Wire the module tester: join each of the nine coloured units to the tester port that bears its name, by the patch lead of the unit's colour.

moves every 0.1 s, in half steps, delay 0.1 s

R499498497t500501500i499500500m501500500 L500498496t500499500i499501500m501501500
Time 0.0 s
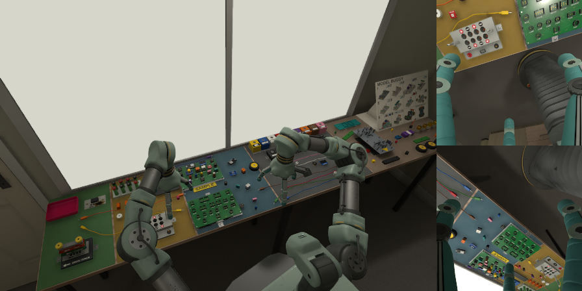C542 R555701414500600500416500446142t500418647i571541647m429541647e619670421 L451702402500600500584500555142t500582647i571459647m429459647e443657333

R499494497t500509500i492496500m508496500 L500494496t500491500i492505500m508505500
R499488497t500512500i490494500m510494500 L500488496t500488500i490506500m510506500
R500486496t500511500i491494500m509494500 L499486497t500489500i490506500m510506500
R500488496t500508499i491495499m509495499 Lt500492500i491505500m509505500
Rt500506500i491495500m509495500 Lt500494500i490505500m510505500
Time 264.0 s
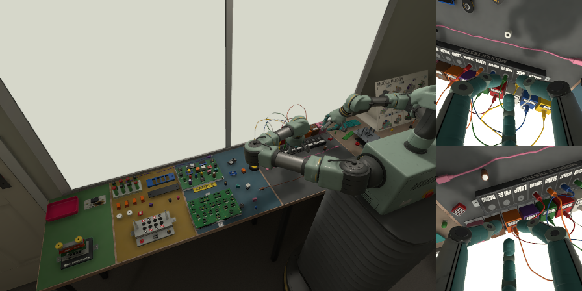C542 R651735547471591529412463529026t500479647i519511647m482510647e739678521 L594739511508592537451536421026t500521646i519490646m482489646e535686445

R502508438493476458500 L452502445467520527500
R502508438493476458500 L452502445467520527500
R501508437493476458500 L452502445468520525500
R502508438493474458500 L452502445468520525500
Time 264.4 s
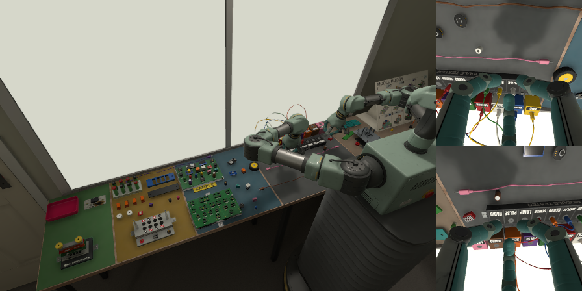C542 R652737537490597522403486517026t500479647i519511647m482510647e729671524 L586740502497598520438514423026t500521646i519490646m482489646e534678445

R502508438493474458500 L452502445468520525500
R502508438493474458500 L454504444467520527500
R502508438493476458500 L454504444467520527500
R502508438492476460500 L454504444467520527500
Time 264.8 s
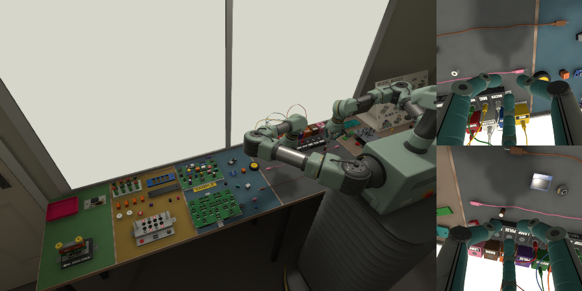C542 R652739527510598518400509502026t500479647i519511647m482510647e716666526 L577741492484599503429491430026t500521646i519490646m482489646e534673445

R503510437492476460500 L453504446467520527500
R503510437492474460500 L453506446467520527500
R504522435493474458500 L453520443467520527500
R509540431494474459500 L453540439468520525500
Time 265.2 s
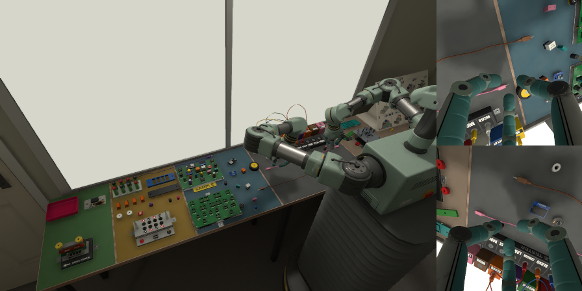C542 R653741517529594516406532488026t500479647i519511647m482510647e702662525 L569742483469594488425468443026t500521646i519490646m482489646e535669447

R512562430495478462500 L456562441472518523500
R514578434495480466500e418564481 L463576445476516520500
R514578443495484474500 L472572457482512515500
R512566458497488482500 L480560467487508511500
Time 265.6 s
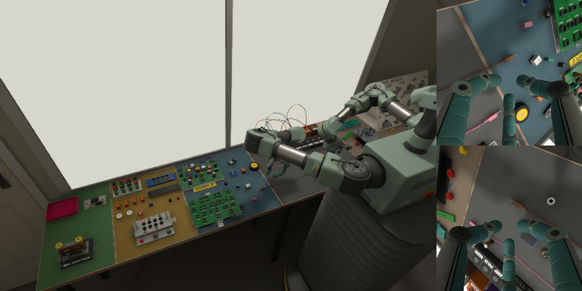C542 R655751506547586518417550475026t500479647i519511647m482510647e685665522 L561752474456587478425451457026t500521646i519490646m482489646e535672448

R510542471 L489536479
L497516489497502505500
R504506493498500499500 L500506496
hold
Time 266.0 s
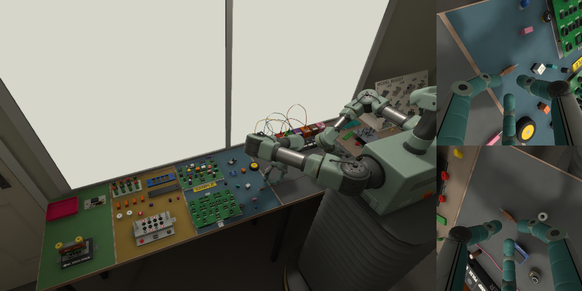C542 R656758502551584519421555471026t500479647i519511647m482510647e679673520 L559758470452584475426446461026t500521646i519490646m482489646e536678448

L503498499500500500500
hold
hold
hold
hold
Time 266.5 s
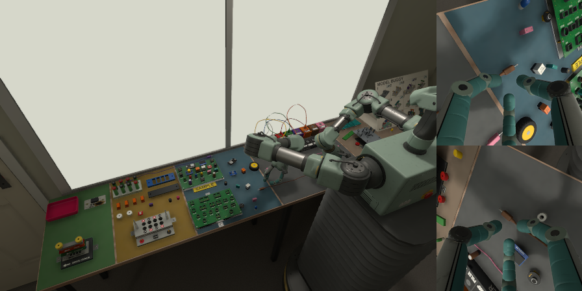C542 R656758502552584518422555471026t500479647i519511647m482510647e679673520 L559758470452584475426446461026t500521646i519490646m482489646e536678448

R504498500 L504494500
hold
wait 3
R509502501502500497500 L499502495498504503500
R516508505504500493500 L494508491498508508500
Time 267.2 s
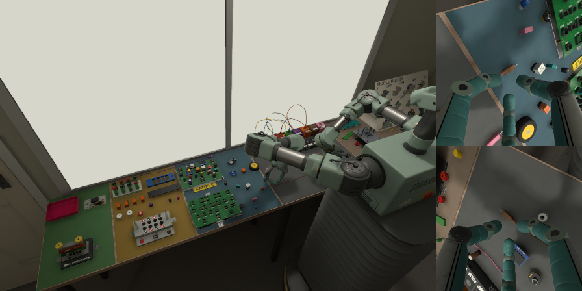C542 R656758502552584518422555471026t500479647i519511647m482510647e679673520 L559758471452584475426446461026t500521646i519490646m482489646e536678449

R524518510507502485500 L488516486494514513500e507524504
R531526514509502482500 L483522482492518516500
R531528514509502482500 L479526480491520518500
R528530512508502484500 L480526483491518518500
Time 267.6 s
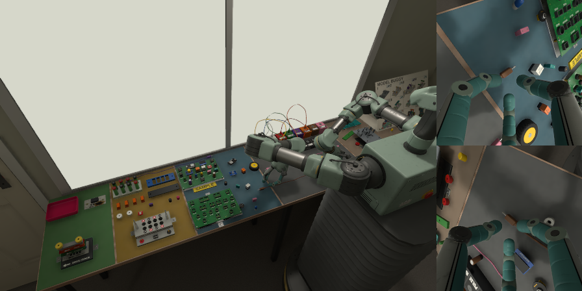C542 R659761504557580520425561473026t500479647i519511647m482510647e678675519 L557760469446580476427441467026t500521646i519490646m482489646e537681449

R521530508 L487528487494512513500
R514528504 L492528490
R511526502501500498500 L497530493
R507524500 L498528496
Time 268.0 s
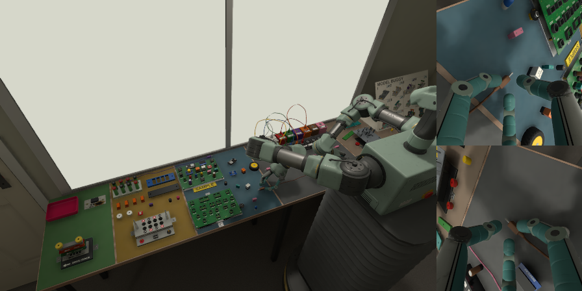C542 R663766505563574522430567476026t500479647i519511647m482510647e676679518 L553765467437575478429434475026t500521646i519490646m482489646e538685450

R505518499 L499518497
Re509518501
Rm500502500 Li500498501
Ri500504501m500503501 Li500497501m500498502
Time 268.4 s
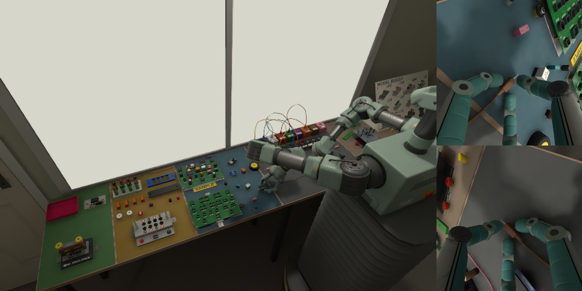C542 R663769505563574523430567476024t500479647i518508646m482508646e676682518 L553769467437575478429434475024t500521646i518492646m482491645e539688450

Rm500504501 Li500496501m500497502
Rt500505500i497502501m503502501 Lt500496500i497498501m502499501
Rt500509500i493499501m507499501 L499502497t500490500i491502501m508502501
R503504499t500504499i495500499m505500499 Lt500497499i496500499m504500499
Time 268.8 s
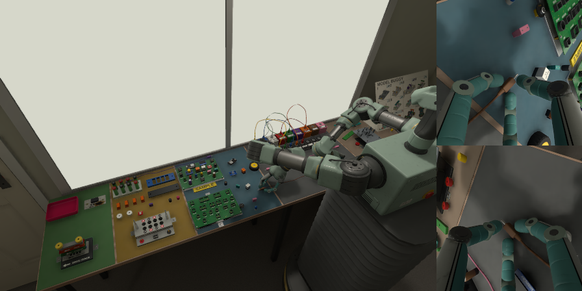C542 R664769506563574522430567476023t500480647i518507646m483508646e676683518 L553769467437575478429434476022t500520646i518492646m483492646e539688450

Rt500509496i488496495m512496495 L501502498t500492496i489504495m511504495
Rt500513493i483492490m517492490 Lt500488494i484507491m517507491
Rt500513494i483493491m517492491 Lt500487494i483508491m517508491
hold
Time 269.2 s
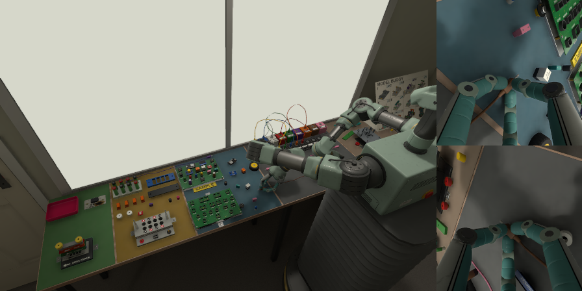C542 R664769506563574522430567476007t500491644i512504644m489504644e676683518 L553769467437575478429434476007t500510643i512496644m489496644e539688449

Rt500507497m516495492 Lt500494497m516506491
Ri483495491m516495491 Li484505491
Rt500506497
Lm517505491
hold
